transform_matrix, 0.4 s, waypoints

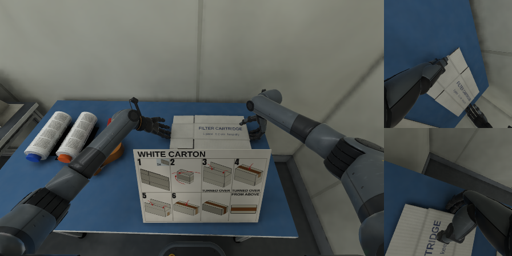R 661 -284 819, 22 57 -79, -30 -73 -61, 62, tips 17 8 124, 27 86 125, 6 86 124, -16 87 121. L 633 90 893, 15 -99 -6, -31 -11 94, 28, tips 58 -103 74, 33 -143 96, 6 -154 100, -22 -144 96. Base. Head 0 50. Camera 126 0 1470, 64 0 -77, 0 -100 0
right matrix: 0.929 -0.296 0.223 0.661 -0.370 -0.734 0.569 -0.284 -0.005 -0.611 -0.791 0.819; gripper: 0.062; thumb: 0.017 0.008 0.124; index: 0.027 0.086 0.125; middle: 0.006 0.086 0.124; ring: -0.016 0.087 0.121
left matrix: 0.938 -0.310 0.154 0.633 0.127 -0.106 -0.986 0.090 0.322 0.945 -0.060 0.893; gripper: 0.028; thumb: 0.058 -0.103 0.074; index: 0.033 -0.143 0.096; middle: 0.006 -0.154 0.100; ring: -0.022 -0.144 0.096
base: 0.000 0.000 0.000
head: 0.001 0.881

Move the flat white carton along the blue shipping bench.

right matrix: 0.929 -0.296 0.222 0.663 -0.370 -0.733 0.571 -0.277 -0.006 -0.613 -0.790 0.817; middle: 0.006 0.087 0.125; ring: -0.016 0.086 0.121
left matrix: 0.942 -0.301 0.149 0.632 0.132 -0.078 -0.988 0.087 0.309 0.950 -0.034 0.890; thumb: 0.057 -0.103 0.074; middle: 0.006 -0.153 0.101; ring: -0.022 -0.143 0.098
